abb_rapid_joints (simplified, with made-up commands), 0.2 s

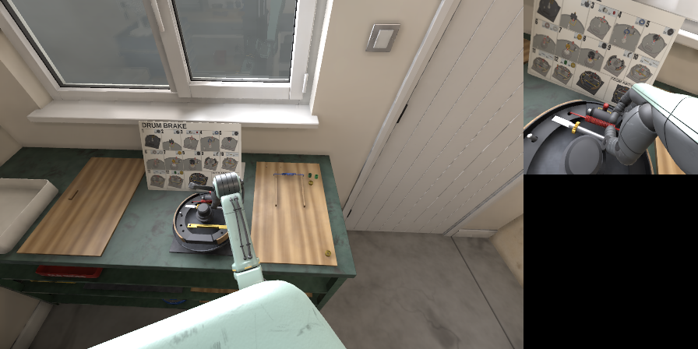R joints -87 20 97 2 -84 30, 63 620 72, -34 2 -94, 43 90 -13, 0, tips 22 42 129, 24 69 130, 8 54 76, -13 52 68. Torso joints 625. Base. Head 70 48. Camera 57 74 804, 23 63 -74, 94 -34 0
MoveAbsJ [-87.1,20.4,97.5,2.4,-84.1,30.4], v10, fine, tool0;
g_MoveTo 0.2;
Set_thumb [22.2,42.2,129.0];
Set_index [24.4,68.7,130.4];
Set_middle [8.1,54.3,75.7];
Set_ring [-13.4,52.0,67.7];
Set_torso [625.0];
Set_base [0.0,0.0,0.0];
Set_head [70.0,48.0];

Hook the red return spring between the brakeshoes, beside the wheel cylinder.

MoveAbsJ [-87.2,20.5,97.2,2.4,-84.1,30.4], v10, fine, tool0;
g_MoveTo 1.9;
Set_thumb [22.4,42.0,128.7];
Set_index [24.3,69.8,130.9];
Set_middle [8.1,54.4,75.8];
Set_ring [-13.4,51.3,67.7];
Set_base [0.2,0.0,0.0];
